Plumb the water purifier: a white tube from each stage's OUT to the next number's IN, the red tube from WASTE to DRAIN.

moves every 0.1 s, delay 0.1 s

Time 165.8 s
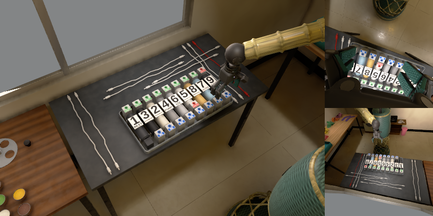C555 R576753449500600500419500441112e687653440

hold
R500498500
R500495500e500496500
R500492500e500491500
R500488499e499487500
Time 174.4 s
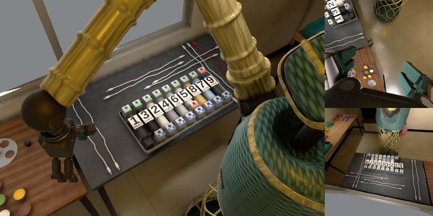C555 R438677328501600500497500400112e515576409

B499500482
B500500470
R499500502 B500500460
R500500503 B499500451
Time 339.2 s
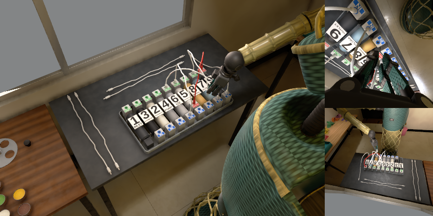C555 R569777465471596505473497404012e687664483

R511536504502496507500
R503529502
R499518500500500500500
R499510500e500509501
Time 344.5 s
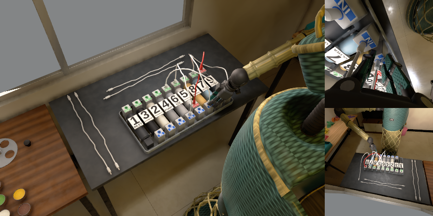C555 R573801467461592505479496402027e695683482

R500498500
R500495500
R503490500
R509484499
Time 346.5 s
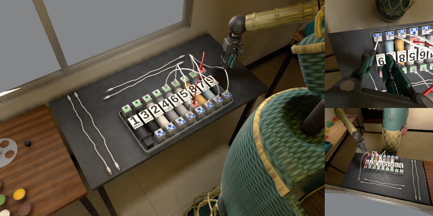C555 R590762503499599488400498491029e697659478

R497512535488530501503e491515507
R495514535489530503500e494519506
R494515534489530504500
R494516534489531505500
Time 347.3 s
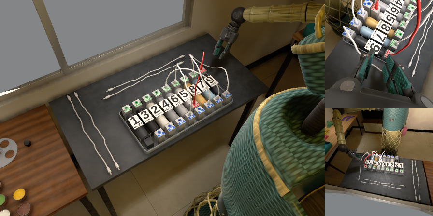C555 R585775533465588469433500575032e691674483

R488516533495531511504
R487517531496531512500
R485516530497531513500
R484516529499531513500e509525496
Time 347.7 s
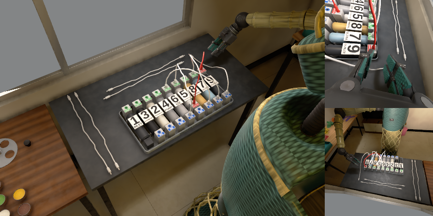C555 R580782548440578484474500597036e693684483

R483516529500531513500e506524497
R482516528501530513500e502522498
R481516527503530513504
R479516525505531513500
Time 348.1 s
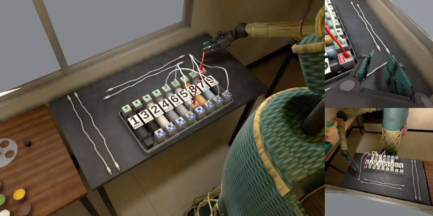C555 R573790561426565514519501598036e694694482

R478516524506531513505
R476517524507531512500
R477518522508530510500
R478519519509526508500e465521507
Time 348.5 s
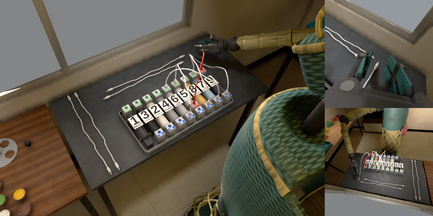C555 R564797573431549552561501580042e687703484

R483520514508521506500
R487519508506515504500
R492518504504509502500
R496513500502504501500
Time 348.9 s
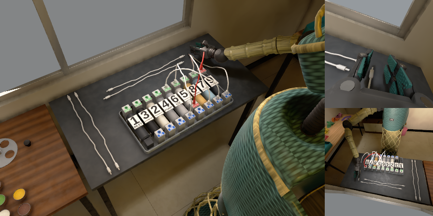C555 R558806579445539574580500560042e674713486

R499508499
hold
hold
hold
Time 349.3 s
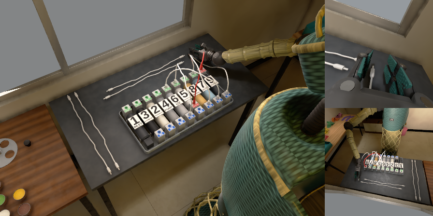C555 R557809580446538575581500558042e671717486

hold
hold
R503501494500499500500
R509503487500497500500
R515505480500495500500
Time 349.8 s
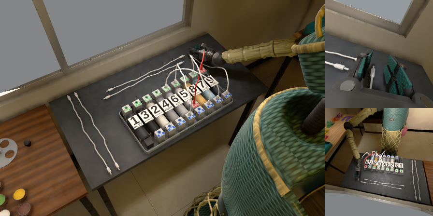C555 R558810579446538575581500559042e672717485

R518508477500494500497
R514513482500495500500
R508517491500497500491
R506516499
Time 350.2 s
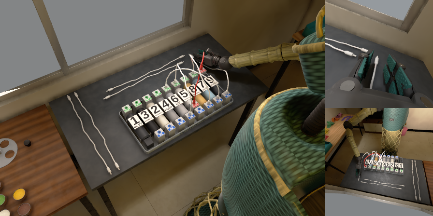C555 R564813570440538571576500564039e682720482

R507510504500499500494
R506504508
R504501511
R496500513
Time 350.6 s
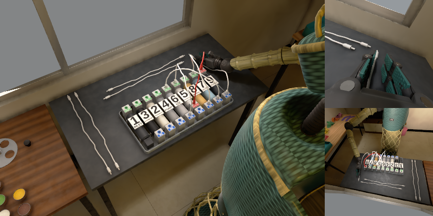C555 R567818571439538570575500566026e683724480

R490500514
R487500513
R488500512
R490501511
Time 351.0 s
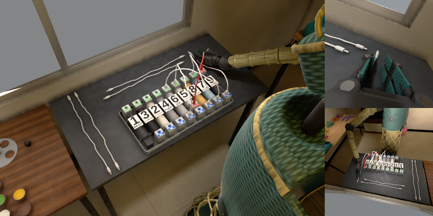C555 R564819577439538569575500566026e678726481

R491503509
R493504507
R496503505
R497503502
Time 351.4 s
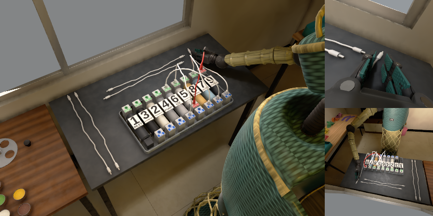C555 R560819582439538570575500566026e673729482

hold
hold
hold
hold
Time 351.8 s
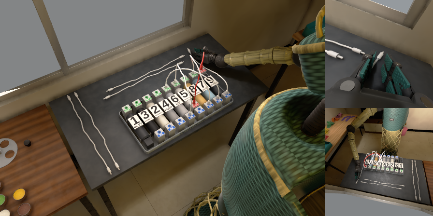C555 R560819582439538570575500566025e672729482

R499501501
R499498501
R498492502500502499500
R495487502500504499508
R490484506499509499500
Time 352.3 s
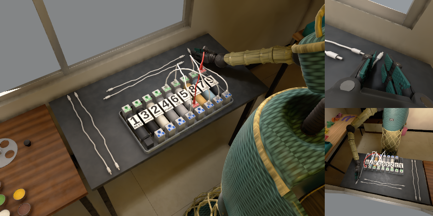C555 R560818583440539570576500565026e672727483

R486486510498514498515
R484489515497517498500
R484493515496518498500
R488495511497514498503
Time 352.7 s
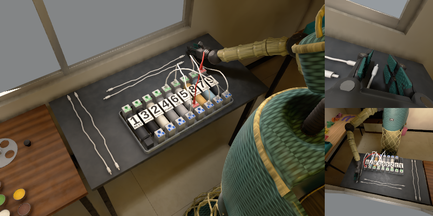C555 R554813587454541579586500551041e660717488

R491496507498510498500
hold
hold
hold
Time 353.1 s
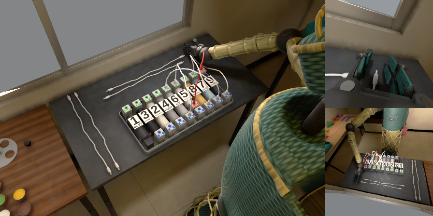C555 R551811591467545583593500537044e649713490

hold
hold
R503505494500500500489e502500500
R507511489500499501480
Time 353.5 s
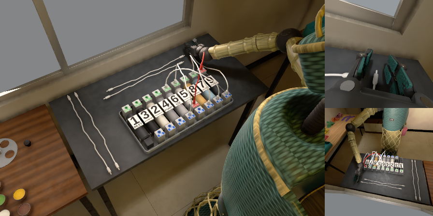C555 R551811591467545583593500537044e649713490

R509516488
R507517490501499500497
R503515493
R501510497
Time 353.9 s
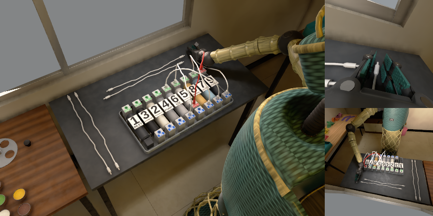C555 R554818586466544583593500538025e652717489

R500504499
hold
hold
hold
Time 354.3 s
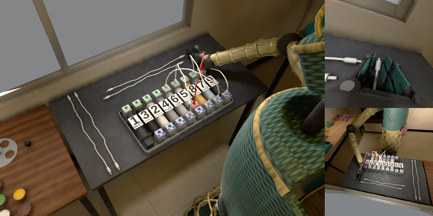C555 R554820586466544583592500538025e652719488

hold
R501501500502496501500
R502502501504493502500
R503504501504494502500
R502504501503497502500
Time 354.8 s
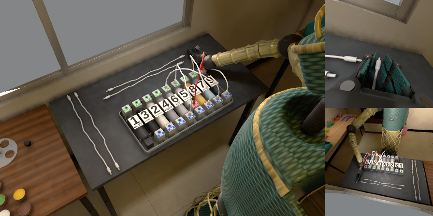C555 R555821586461541582590500543025e654721488

R500504499501499501497
R499503499500499500490
R499503500499500500475
R499503500499500500500
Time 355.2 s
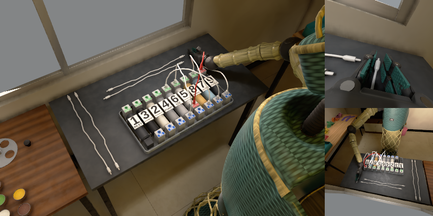C555 R555821586458538582589500545015e656723487

hold
hold
hold
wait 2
R499499499
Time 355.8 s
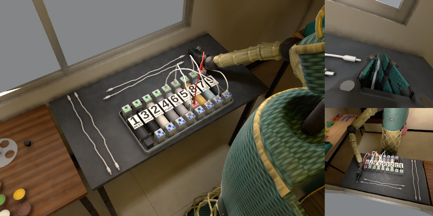C555 R555821586458538582589500545012e656723487

R499494499
R500483498498500499500
R500473496497499498500
R500464490493498496500
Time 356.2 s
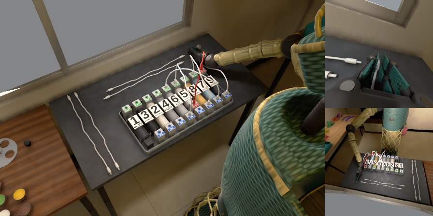C555 R555816586458540582589500546012e657720487

R500461485488498493500e511447509
R499462483486497492500e509444507
R499467481485497492500e504447505
R499470480485497491500e497446504
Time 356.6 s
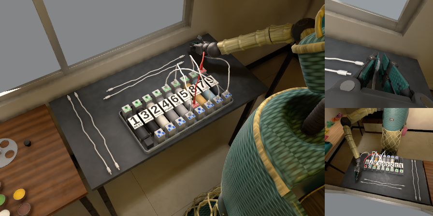C555 R555801579460556572587500549012e662700491

R498473481486497491500
R498476483487497492500e478441501
R498476484488497492500
R499477484488497492500
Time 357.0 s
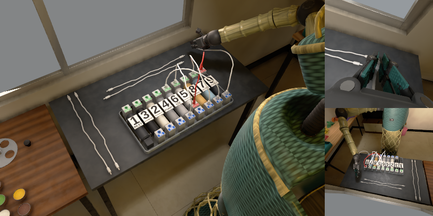C555 R555790571464573558585500552012e659677492

R499477485489498492500e467445493
R498478486489498492500e479461493
R497480486489498492500e493481496
R497482486489498492500e506497499
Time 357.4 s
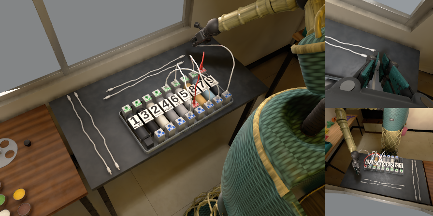C555 R555780565471585544583500555012e648656489

R496481484488497492500e509504501
R489477477483495488500e497504501
R481473470478494483500e478503501
R472475464476493480500
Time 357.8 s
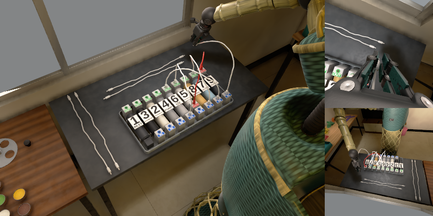C555 R552771557483596523580500560012e650655489

R467482462476492480500
R466494463478492481500
R468504466481493483500
R480506478489495489500
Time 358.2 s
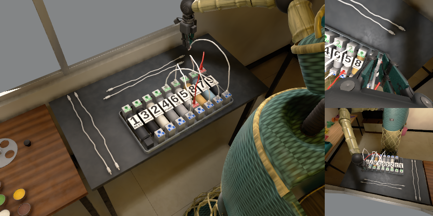C555 R538765542510599489573501569012e628659489

hold
hold
hold
hold
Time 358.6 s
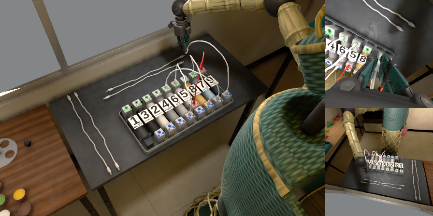C555 R535766538516597483571500571012e618663489

hold
R498500499
R498500500
R499501500
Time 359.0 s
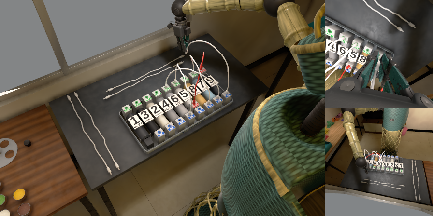C555 R534767538516597483570500571012e618663489

hold
R500500500
hold
hold
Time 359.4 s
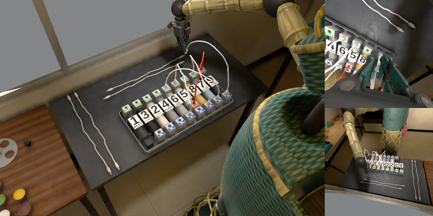C555 R534767539516597483571500571012e617663489

R502499500 B500500501
R502500501 B500500502
R503500501500501500500 B500500504
R504500500 B500500507
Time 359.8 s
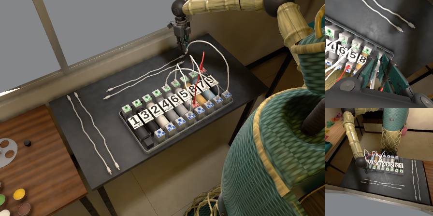C555 R534767539516597483570500571012e618663489

R505499501500501499500 B500500509
R507499502500501499500 B500500510
R511500504500502500500 B500500511
R515500505 B500500513
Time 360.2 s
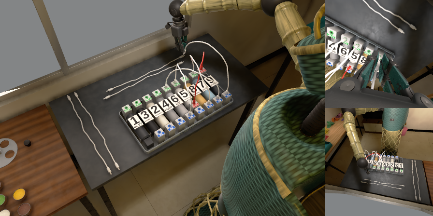C555 R531767538517597484570500572012e615663489

R517499505500502500500 B500500514
R518499505500503500500 B500500516
R520499506500503500500 B500500517
R522499507500503500500 B500500519
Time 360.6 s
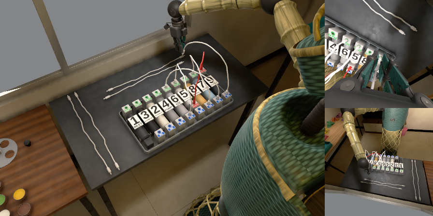C555 R529767537517597484569500572012e614662491

R524499508500503500500 B500500520
R526500509499503500500 B500500520
R528500510499504499500 B500500521
R530500510500504499500 B500500522
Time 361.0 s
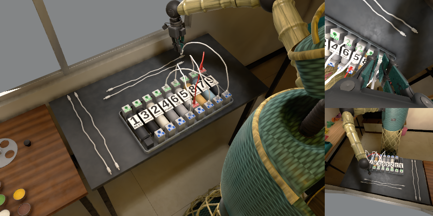C555 R528767537517597483568501573012e613660494

R531500509500504500500 B500500523
R531499510500505500500 B500500524
R532498511500505500500 B500500524
R534499511500504500500 B500500524
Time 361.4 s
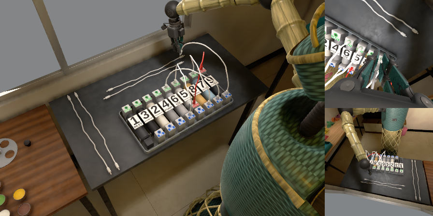C555 R526767536517597484568501573012e613659496

R535500512500504499500 B500500524
R535500512500505499500e526494502 B500500524
R534499512500505500500 B500500524
R534499511500505500500 B500500524
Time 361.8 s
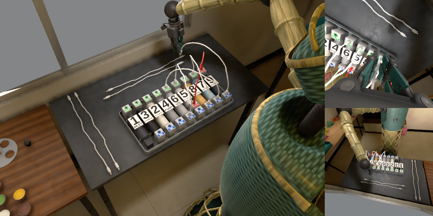C555 R526767536517597484568500573012e612657499

R535499511500505500500 B500500524
R535499511500504500500 B500500523
R534499511500504499500 B500500522
R533499511500505499500 B500500521
